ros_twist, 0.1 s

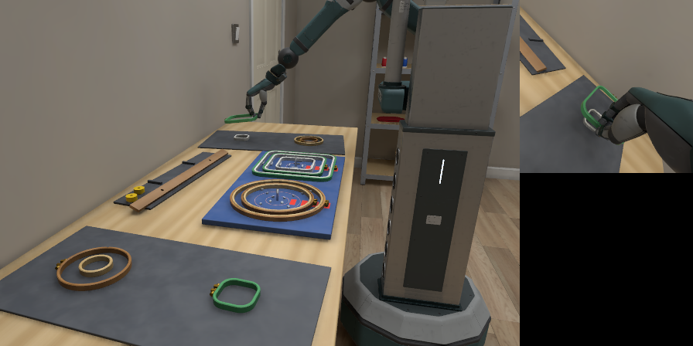R -18 648 104, -3 0 -100, -5 100 0, 0, tips 15 39 124, 20 54 125, 4 54 125. Base. Camera -1453 305 400, 92 21 -34, 22 -97 0

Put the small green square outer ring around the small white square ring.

twist: {linear: {x: -0.001, y: -0.002, z: 0.047}, angular: {x: 0.00, y: 0.00, z: 0.00}}
gripper: {position: 0.000}
thumb: {thumb_x: 0.000, thumb_y: 0.000, thumb_z: 0.000}
index: {index_x: 0.000, index_y: 0.000, index_z: 0.000}
middle: {middle_x: 0.000, middle_y: 0.000, middle_z: 0.000}
cmd_vel: {linear: {x: 0.000, y: 0.000}, angular: {z: 0.00}}
